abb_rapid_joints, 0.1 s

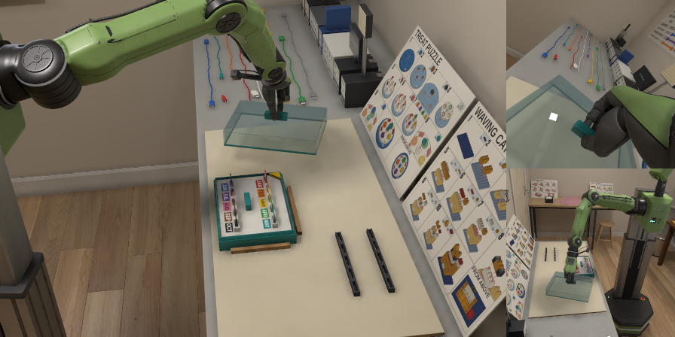R joints -56 119 78 5 123, 515 -550 945, 0 -4 -100, 99 -11 1, 10, tips 15 34 124, 23 59 125, 5 58 125, -10 42 56. Torso joints 732. Base. Camera -1006 -649 1789, 83 9 -55, 7 -100 -5
MoveAbsJ [-56.3,119.0,77.9,5.2,122.8], vmax, fine, tool0;
g_MoveTo 10.3;
Set_thumb [15.5,33.6,123.6];
Set_index [22.6,59.3,124.7];
Set_middle [5.2,58.4,124.7];
Set_ring [-9.8,42.1,56.2];
Set_torso [732.1];
Set_base [0.0,0.0,0.0];

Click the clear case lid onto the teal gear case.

MoveAbsJ [-56.1,118.9,77.8,5.4,122.8], vmax, fine, tool0;
g_MoveTo 0.0;
Set_thumb [18.3,58.8,113.1];
Set_index [21.0,46.9,119.7];
Set_middle [5.1,45.8,118.7];
Set_ring [-9.7,41.3,56.7];
Set_torso [760.1];
